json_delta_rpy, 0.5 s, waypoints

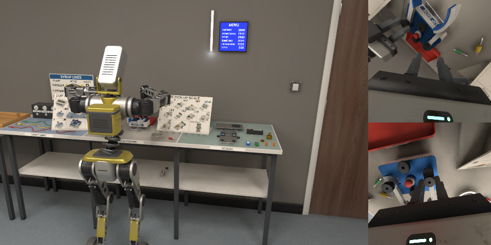R 551 -77 977, 0 0 -100, 1 -100 0, 25. L 477 59 1039, 62 -24 -75, -26 84 -48, 39. Base. Camera -1620 -679 1591, 95 13 -29, 13 -99 1

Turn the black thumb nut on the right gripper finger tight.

{"right": {"position": {"x": 0.1, "y": -0.8, "z": -0.1}, "rotation": {"roll": -0.3, "pitch": -0.3, "yaw": -38.7}, "grip": 0.00}, "left": {"position": {"x": 0.1, "y": -0.1, "z": 0.0}, "rotation": {"roll": -0.1, "pitch": 0.0, "yaw": 0.0}}}
